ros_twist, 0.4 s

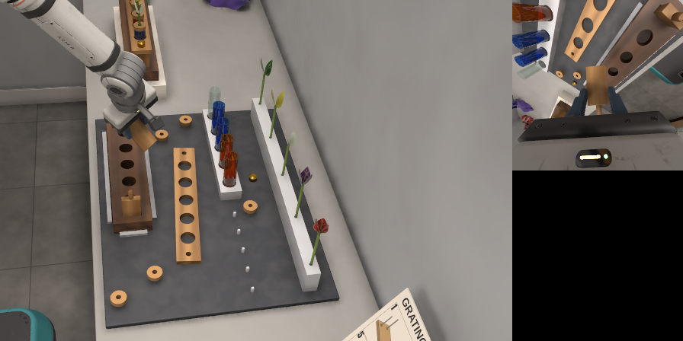R 527 111 176, 9 37 -92, -76 -57 -31, 39. Base. Camera 480 -1000 1154, 21 68 -70, 98 -20 9

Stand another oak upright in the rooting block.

twist: {linear: {x: -0.020, y: 0.130, z: -0.041}, angular: {x: 0.45, y: 0.40, z: -0.40}}
gripper: {position: 0.029}
cmd_vel: {linear: {x: 0.000, y: 0.000}, angular: {z: 0.000}}
